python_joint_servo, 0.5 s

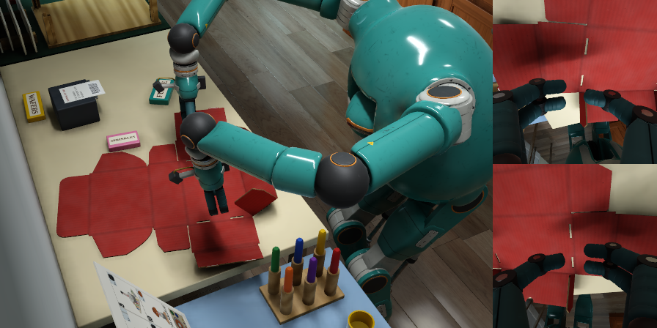R joints 112 61 -86 94 -76 72 -33, 545 -134 98, 1 17 -99, -4 -98 -17, 21, tips 0 -20 129, 12 18 130, -12 18 131. L joints 109 60 -80 88 -72 84 -41, 529 152 106, -15 -13 -98, -2 -99 14, 20, tips 0 19 130, 12 -18 131, -12 -18 131. Torso joints 405. Base. Camera 672 1051 1039, -17 -72 -67, -98 22 1
right.servo_j([1.953, 1.072, -1.501, 1.639, -1.334, 1.254, -0.577])
right.gripper.move(0.021)
right.move_thumb(0.000, -0.020, 0.129)
right.move_index(0.012, 0.018, 0.130)
right.move_middle(-0.012, 0.018, 0.131)
left.servo_j([1.897, 1.048, -1.402, 1.538, -1.253, 1.460, -0.718])
left.gripper.move(0.020)
left.move_thumb(0.000, 0.019, 0.130)
left.move_index(0.012, -0.018, 0.131)
left.move_middle(-0.012, -0.018, 0.131)
torso.move(0.405)
base.move(0.000, 0.000, 0.000)

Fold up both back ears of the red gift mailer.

right.servo_j([1.783, 1.014, -1.468, 1.306, -1.274, 1.172, -0.924])
right.gripper.move(0.020)
right.move_thumb(0.000, -0.019, 0.129)
right.move_middle(-0.012, 0.019, 0.131)
left.servo_j([1.765, 0.966, -1.400, 1.199, -1.289, 1.273, -1.038])
left.move_index(0.012, -0.018, 0.130)
